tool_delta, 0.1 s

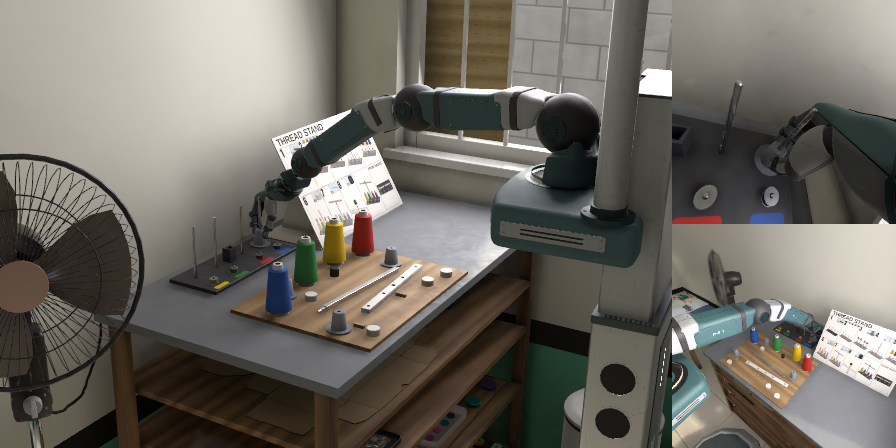R -182 797 2158, -20 98 -9, -55 -3 83, 19, tips 15 30 124, 24 64 125, 7 63 125. Base. Camera 846, 0 34 94, 100 0 0

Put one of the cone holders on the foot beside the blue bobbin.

R500500500500500500498t500500500i500501500m500500500 B500500500
